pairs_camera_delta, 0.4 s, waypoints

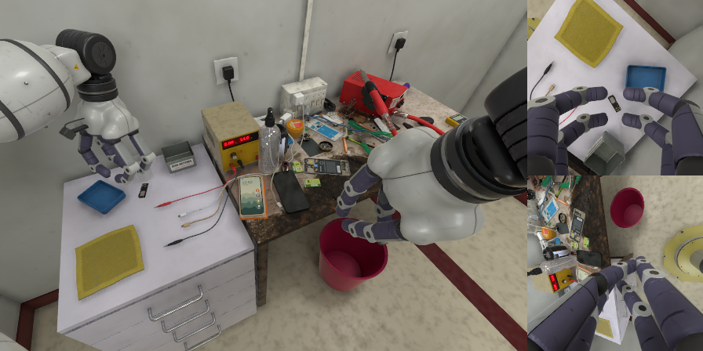R 195 70 506, -11 33 94, 31 91 -29, 0, tips 30 36 226, 29 59 252, -29 15 248, -29 -15 248. L -421 -3 771, -9 81 58, -91 -30 29, 28, tips 29 27 210, 29 -27 211, -29 -27 210, -29 27 211. Camera 1400, 1 -68 -73

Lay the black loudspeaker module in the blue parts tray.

R: position x=+0 y=+0 z=+0 thumb thumb_x=+0 thumb_y=+21 thumb_z=-17 index index_x=+0 index_y=-24 index_z=-2 | L: position x=+14 y=+8 z=+15 rotation rx=+0.0 ry=-11.4 rz=-12.4 grip=+1 thumb thumb_x=+0 thumb_y=+0 thumb_z=+0 index index_x=+0 index_y=+0 index_z=+0 middle middle_x=+0 middle_y=+0 middle_z=+0 ring ring_x=+0 ring_y=+0 ring_z=+0
